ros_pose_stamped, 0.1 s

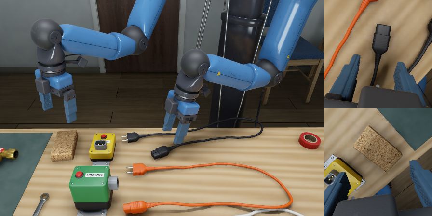R 627 -261 141, 10 -1 -99, 0 -100 1, 94. L 458 24 74, 23 -13 -96, -47 -88 0, 54. Camera 980 327 599, -68 -45 -58, -55 83 0
right_pose: {position: {x: 0.6265, y: -0.2607, z: 0.1414}, orientation: {x: 0.999, y: 0.000, z: 0.050, w: 0.006}}
right_gripper: {position: 0.0940}
left_pose: {position: {x: 0.4578, y: 0.0242, z: 0.0738}, orientation: {x: 0.962, y: -0.240, z: 0.128, w: 0.033}}
left_gripper: {position: 0.0543}

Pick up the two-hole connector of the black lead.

right_pose: {position: {x: 0.6265, y: -0.2608, z: 0.1413}, orientation: {x: 0.999, y: 0.000, z: 0.050, w: 0.006}}
left_pose: {position: {x: 0.4612, y: 0.0221, z: 0.0685}, orientation: {x: 0.962, y: -0.240, z: 0.129, w: 0.033}}
left_gripper: {position: 0.0473}
